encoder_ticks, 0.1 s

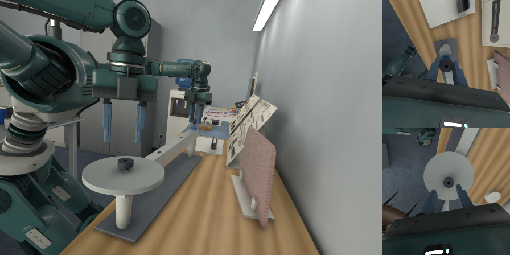R joints 43 128 -38 129 -61 83 -79, 232 -437 212, -1 1 -100, 100 1 -1, 47. L joints 99 0 -92 56 -81 93 87, 537 -33 167, -1 -1 -100, 50 -86 1, 30. Torso joints 351. Base. Camera 210 -868 337, 34 91 -22, 94 -33 11
2542,3501,1621,3511,1350,2996,1153,47,3173,2047,1003,2689,1126,3107,3035,30,351,0,0,2048

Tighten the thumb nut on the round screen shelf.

2542,3501,1621,3511,1350,2996,1153,47,3168,2047,1001,2695,1124,3101,3039,25,351,0,0,2048
